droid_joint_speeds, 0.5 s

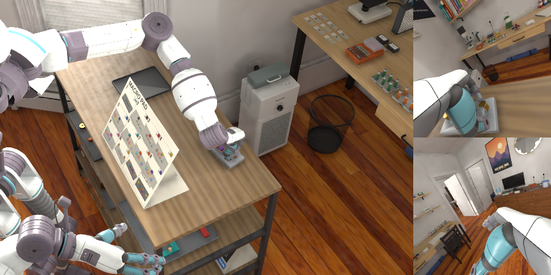R joints 49 71 -13 123 -114 61 -91, 653 -322 512, 41 70 -58, 88 -48 4, 119, tips 21 -14 152, 30 130 154, 6 130 155. L joints 94 49 -112 91 50 -87 129, 720 422 43, 3 6 -100, -26 -96 -7, 7, tips 25 -37 133, 27 -75 135, 9 -55 81. Torso joints 552. Base. Camera 990 -926 1702, -18 63 -75, 95 30 2

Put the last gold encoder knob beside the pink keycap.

[0.01, -0.01, -0.01, 0.00, 0.00, 0.01, 0.00, 0.00, 0.000, 0.000, 0.000, 0.000, 0.000, 0.000, 0.000, 0.000, 0.000, -0.02, -0.01, 0.00, -0.02, -0.01, 0.02, 0.00, 1.00, 0.000, 0.000, 0.000, 0.000, 0.000, 0.000, 0.000, 0.000, 0.002, 0.000, 0.000, 0.000, 0.000]
